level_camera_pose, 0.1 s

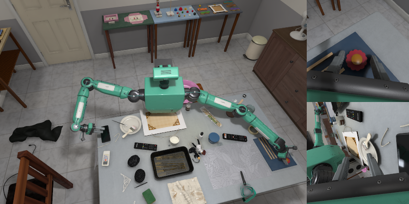R -435 1364 750, 87 47 13, -46 88 -7, 42. L 1083 1518 552, 57 72 -39, -56 0 -83, 61. Base. Camera 1545, -1 80 61, 100 1 0
R391841437587547513454588493042 L771880388557572461444500417061 B500500500

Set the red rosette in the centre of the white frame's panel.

L771880388557573461444500417044
